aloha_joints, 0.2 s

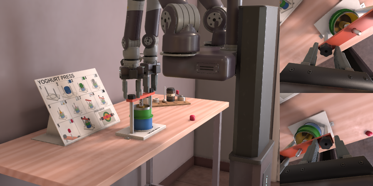R joints -3 31 33 109 -8 6 -158, 368 -175 185, 1 -1 -100, -19 -98 1, 45. L joints -33 37 29 97 0 17 166, 369 -11 184, 0 0 -100, -73 -68 0, 45. Torso joints 935. Base. Camera -441 1308 506, 49 -85 -20, -86 -50 0
[-0.575, 0.646, 0.512, 1.690, 0.000, 0.292, 2.892, 0.47, -0.059, 0.537, 0.581, 1.905, -0.143, 0.112, -2.754, 0.48, 0.935, 0.000, 0.000, 0.000]

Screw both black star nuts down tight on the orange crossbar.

[-0.576, 0.646, 0.513, 1.691, -0.001, 0.290, 2.894, 0.47, -0.058, 0.537, 0.579, 1.909, -0.141, 0.110, -2.757, 0.48, 0.935, 0.000, 0.000, 0.000]
